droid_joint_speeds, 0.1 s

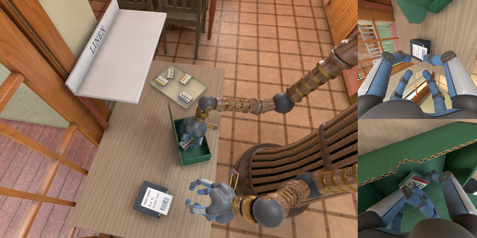R joints -22 17 7 91 12 -87 -32, 715 23 48, 28 33 -90, 59 68 44, 0, tips 0 33 116, 35 -1 181, 0 -7 152, -35 -1 181. L joints -41 8 64 133 18 -96 17, 648 337 257, 71 -13 -69, -61 -61 -51, 50, tips 0 35 179, 34 0 179, 0 -34 179, -34 0 179. Torso joints 498. Base. Camera 673 439 1079, 9 -47 -88, -99 -13 -3

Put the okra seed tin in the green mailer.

[0.00, -0.02, 0.00, -0.12, 0.01, 0.14, -0.03, 1.00, 0.000, 0.000, 0.000, 0.000, 0.000, 0.000, 0.000, 0.000, 0.000, 0.000, 0.000, 0.000, 0.00, 0.00, 0.00, 0.00, 0.00, 0.00, 0.00, 0.74, 0.000, 0.000, 0.000, 0.000, 0.000, 0.000, 0.000, 0.000, 0.000, 0.000, 0.000, 0.000, 0.000, 0.000, 0.000, 0.00]
